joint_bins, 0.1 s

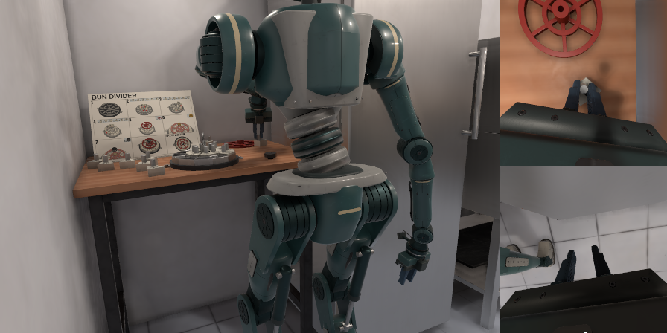R joints -8 29 -57 22 16 16 -138, 77 -428 442, 24 2 -97, 7 -100 0, 30. L joints 92 -7 -113 54 -91 58 48, 595 -85 941, 35 -10 -93, -29 -96 0, 15. Torso joints 440. Base. Camera -743 468 1131, 91 -35 -22, -36 -93 -4

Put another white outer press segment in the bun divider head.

128 128 128 128 128 128 128 70 141 140 126 154 126 137 168 20 128 128 128 128
